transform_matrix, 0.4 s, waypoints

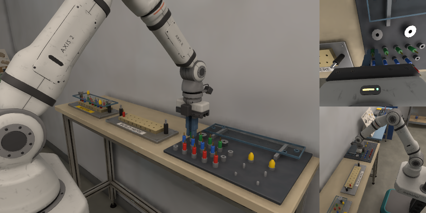R 589 14 43, 0 0 -100, 15 -99 0, 11. Base. Camera 48 -515 373, 58 76 -29, 80 -61 -1
matrix: 0.989 0.147 0.002 0.589 0.147 -0.989 -0.004 0.014 0.001 0.004 -1.000 0.043; gripper: 0.011
base: 0.000 0.000 0.000

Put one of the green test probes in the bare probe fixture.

matrix: 0.989 0.147 0.002 0.588 0.147 -0.989 -0.004 0.021 0.001 0.004 -1.000 0.090; gripper: 0.000
